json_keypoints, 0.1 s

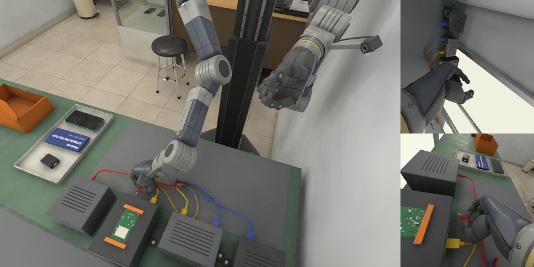R 576 -173 25, 35 -4 -94, -30 -95 -7, 0, tips 20 36 106, 19 55 107, 7 45 62, -10 43 56, -22 42 51. L 463 109 442, 78 -55 28, -40 -11 91, 8, tips 15 -30 124, 16 -64 125, 6 -44 74, -10 -41 66, -21 -40 59. Base. Camera 802 85 706, -59 -18 -78, -33 94 3
{"right": {"points": [534.4, -168.3, 137.6, 579.5, -163.4, 26.1, 573.5, -182.5, 24.6], "thumb": [19.5, 36.0, 105.5], "index": [19.2, 55.1, 107.4], "middle": [6.6, 44.9, 62.1], "ring": [-10.3, 43.2, 55.7], "little": [-21.9, 41.8, 50.8]}, "left": {"points": [368.8, 175.7, 408.1, 457.2, 107.6, 454.5, 468.6, 110.8, 428.9], "thumb": [14.6, -30.5, 124.1], "index": [15.5, -63.7, 125.3], "middle": [5.8, -43.7, 74.1], "ring": [-10.3, -40.5, 66.4], "little": [-21.3, -39.6, 59.1]}, "base": [0.0, 0.0, 0.000]}

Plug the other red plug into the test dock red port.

{"right": {"points": [539.4, -166.1, 135.2, 584.3, -163.2, 23.5, 576.7, -181.6, 21.8], "thumb": [21.1, 47.8, 99.2], "index": [21.1, 44.6, 100.9], "middle": [6.6, 44.8, 62.1], "ring": [-10.4, 43.3, 55.6], "little": [-21.4, 41.7, 50.9]}, "left": {"points": [368.7, 175.7, 408.1, 457.0, 107.6, 454.6, 468.4, 110.7, 429.0], "thumb": [14.7, -30.4, 124.1], "index": [15.4, -63.3, 125.2], "middle": [5.7, -43.8, 74.2], "ring": [-10.3, -40.5, 66.5], "little": [-21.0, -39.6, 59.1]}, "base": [0.1, 0.0, 0.000]}
